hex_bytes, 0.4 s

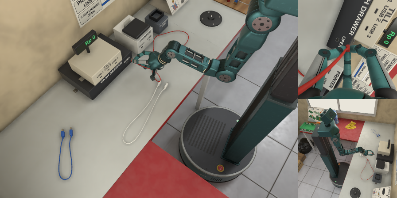R -99 1022 825, -87 35 34, -27 -93 26, 3, tips 0 -10 152, 12 7 153, -5 3 150. Base. Camera 1918, -3 87 50, 100 3 0

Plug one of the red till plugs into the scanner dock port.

C4F8499076069E6A61F788008008008057F37FB80280680C800800800
